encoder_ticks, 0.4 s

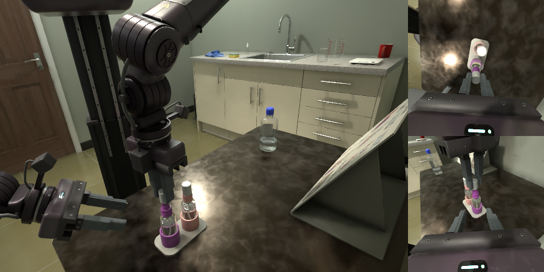R joints 15 27 -43 64 -50 15 -3, 419 -25 112, 11 88 -47, 99 -13 0, 48. L joints 67 18 -105 78 -64 -17 -92, 432 66 139, -2 2 -100, 88 48 0, 20. Torso joints 930. Base. Camera 820 2 436, -84 35 -42, 41 91 -6
2223,2350,1562,2774,1476,2220,2014,48,2806,2252,849,2933,1315,1855,999,20,930,0,0,2048

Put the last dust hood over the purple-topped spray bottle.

2222,2351,1562,2775,1476,2220,2014,48,2804,2145,834,2800,1233,1889,1007,12,930,0,0,2048
